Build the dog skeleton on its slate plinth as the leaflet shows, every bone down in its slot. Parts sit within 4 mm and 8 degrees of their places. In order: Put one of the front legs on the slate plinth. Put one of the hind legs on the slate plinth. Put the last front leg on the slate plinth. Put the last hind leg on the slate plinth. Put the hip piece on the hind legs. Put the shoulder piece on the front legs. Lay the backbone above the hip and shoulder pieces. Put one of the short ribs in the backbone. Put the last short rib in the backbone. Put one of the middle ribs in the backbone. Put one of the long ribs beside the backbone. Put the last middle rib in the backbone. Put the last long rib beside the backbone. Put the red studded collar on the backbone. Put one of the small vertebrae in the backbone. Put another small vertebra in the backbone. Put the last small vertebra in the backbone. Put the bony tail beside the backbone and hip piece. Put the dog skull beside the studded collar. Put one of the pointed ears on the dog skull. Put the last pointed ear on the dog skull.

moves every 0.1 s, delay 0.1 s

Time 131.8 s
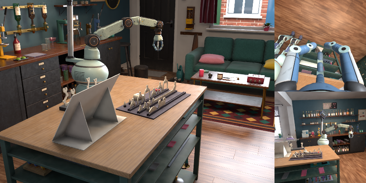C519 R556632972500600500581500441025t500479646i518510646m481510647e478563938

B517500468
B520500461
B522500455
B525499449
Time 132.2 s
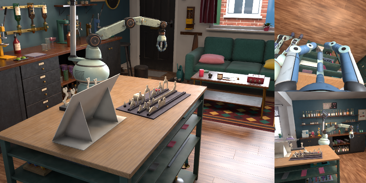C519 R566632963500600500574500433025t500479646i518510646m481510647e485563937

B528499444
B530499439
B532499435
B534498430
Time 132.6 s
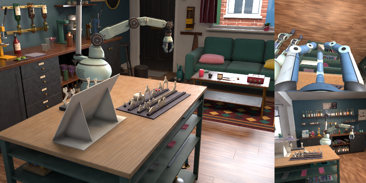C519 R580632944500600500561500421025t500479646i518510646m481510647e496563932

B536498427
B537498424
B539498420
B540498418
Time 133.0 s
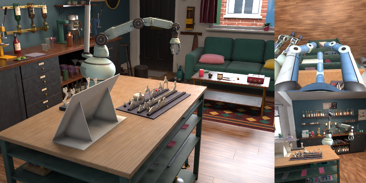C519 R593632916500600500542500409025t500479646i518510646m481510647e509563922

B541498416
B541498416
R500500499 B542498415
B542498416
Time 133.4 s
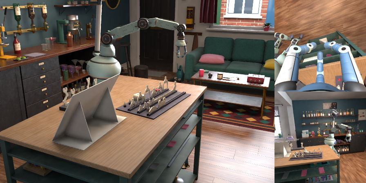C519 R600632886500600500521500402025t500479646i518510646m481510647e518563913

B542497415
B540497417
B540498417
B539498421
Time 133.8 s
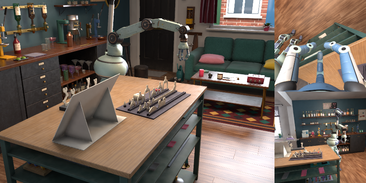C519 R598632846500600500493500400025t500479646i518510646m481510647e527563894

B538498422
B536498427
B535499430
B532499434
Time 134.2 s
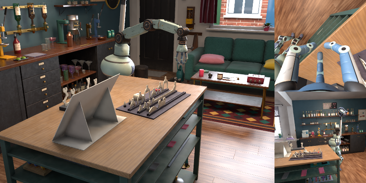C519 R589632816500600500470500405025t500479646i518510646m481510647e531563878

B530499439
B528499443
B525499449
B522499455
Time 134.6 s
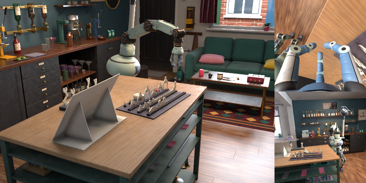C519 R576632795500600500453500412025t500479646i518510646m481510647e531563867

B519500461
B516500467
B513500473
B510500480
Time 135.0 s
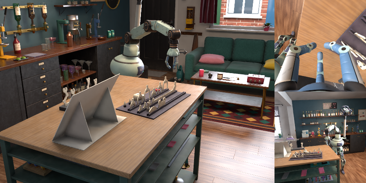C519 R568632783500600500445500417025t500479646i518510646m481510647e530563861

B507500486
hold
B502500499
B506501500
